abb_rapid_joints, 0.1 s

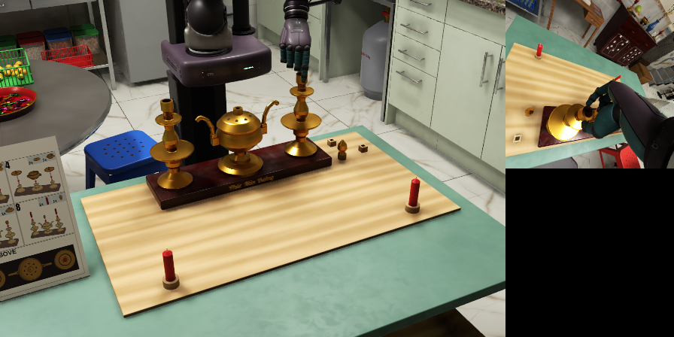R joints 27 10 66 126 -61 49 105, 414 131 260, 0 0 -100, 90 -44 0, 19, tips 12 23 124, 19 69 125, 6 45 69, -10 42 62, -21 40 56. Torso joints 729. Base. Camera 1680 -517 809, -80 32 -50, 39 92 -3
MoveAbsJ [27.5,10.4,66.1,125.6,-61.3,49.5,104.7], vmax, fine, tool0;
g_MoveTo 19.4;
Set_thumb [11.5,22.5,124.0];
Set_index [19.0,69.2,125.1];
Set_middle [6.3,44.8,68.9];
Set_ring [-9.6,41.9,62.1];
Set_little [-21.1,40.5,56.2];
Set_torso [728.8];
Set_base [0.0,0.0,0.0];

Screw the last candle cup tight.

g_MoveTo 8.1;
Set_thumb [-3.2,31.2,124.0];
Set_index [32.7,60.5,125.1];
Set_middle [6.3,44.7,68.5];
Set_ring [-9.7,41.9,61.7];
Set_little [-21.1,40.5,55.7];
